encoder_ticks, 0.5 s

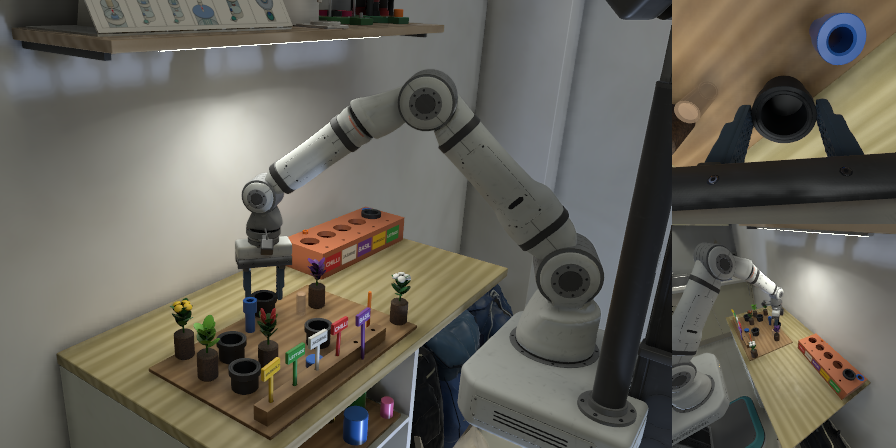R joints -23 39 91 0 50 61, 602 231 56, 0 0 -100, 62 79 0, 55. Torso joints 488. Base. Camera -216 1119 665, 55 -76 -35, -80 -59 3
1785,2488,3083,2048,2621,2743,55,488,0,0,2048

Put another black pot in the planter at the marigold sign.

1855,2435,3089,2049,2667,2693,51,488,0,0,2048
